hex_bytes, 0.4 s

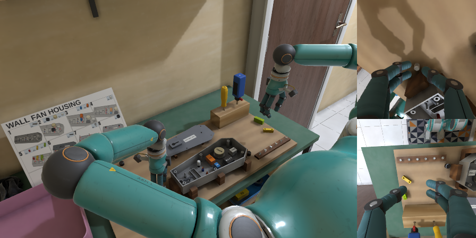R 337 563 761, -1 100 0, -85 -1 -53, 39, tips 0 -29 145, 12 28 147, -12 28 147. L -109 674 518, -1 100 -4, 23 4 97, 20, tips 0 19 145, 12 -19 147, -12 -18 146. Base. Camera 736, -5 60 80, 100 7 0

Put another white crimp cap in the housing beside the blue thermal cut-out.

800800800800800800AFF8008008008008008008008008008068118DE800800800D59800800800800800800800800800800800800
